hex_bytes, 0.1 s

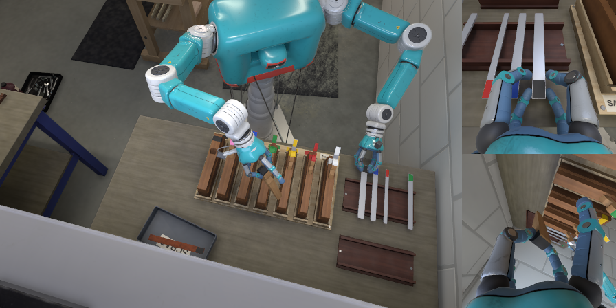R 42 834 334, 40 83 -38, 69 -1 72, 15, tips 0 -15 122, 75 0 122, 0 13 121, -76 0 122. L 445 1109 447, -20 59 -79, -79 -57 -23, 33, tips 0 23 123, 23 0 123, 0 -23 123, -23 0 123. Base. Camera 1126, -6 90 43, 100 7 0

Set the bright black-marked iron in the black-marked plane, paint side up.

800800800800800800FF380080080080080080080080080080080080080380680C7EC8117FDC0B8007D580A7DF8008028008237FF82A800802800800800
